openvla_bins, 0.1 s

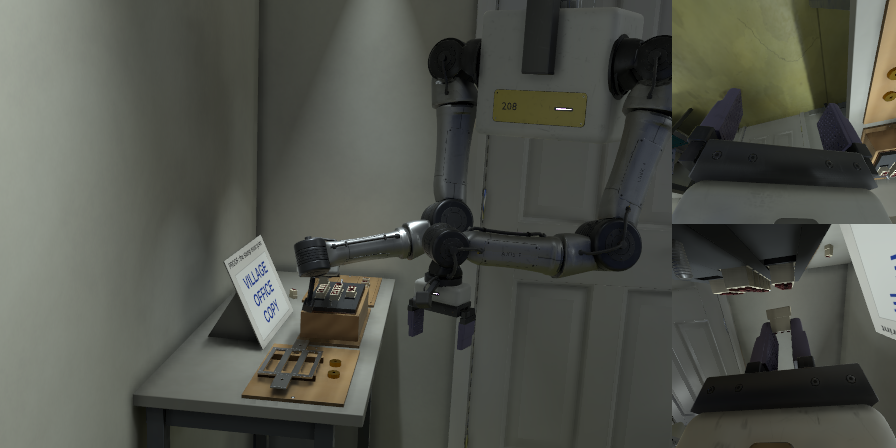R -31 111 1837, 13 21 97, -99 1 13, 19. L 195 208 1420, -3 98 19, -79 -15 60, 94. Base. Camera 612, 3 -98 -19

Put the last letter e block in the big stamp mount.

126 134 124 129 130 128 0 128 128 128 128 128 128 255 128 128 128
